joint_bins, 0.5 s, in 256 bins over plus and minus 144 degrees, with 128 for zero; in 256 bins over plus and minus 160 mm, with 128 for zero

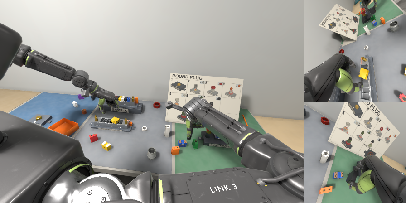R joints 109 67 -113 113 63 -61 60, 506 -312 996, 0 -1 -100, 100 -10 0, 19, tips 15 23 124, 15 69 125, 6 45 63, -10 43 56, -22 42 51. L joints 130 35 -143 109 109 -20 7, 491 119 1002, 3 1 -100, -65 76 -1, 32, tips 15 -14 124, 15 -79 125, 6 -44 74, -10 -40 66, -22 -39 59. Torso joints 433. Base. Camera -27 -326 1463, 79 31 -52, 37 -93 2

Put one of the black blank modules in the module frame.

128 128 128 128 128 128 128 11 129 128 128 128 128 128 128 128 128 128 128 128 128 128 128 126 128 133 136 85 116 182 86 128 128 128 128 128 128 128 128 128 128 128 128 128 128 128 128 128 128 128
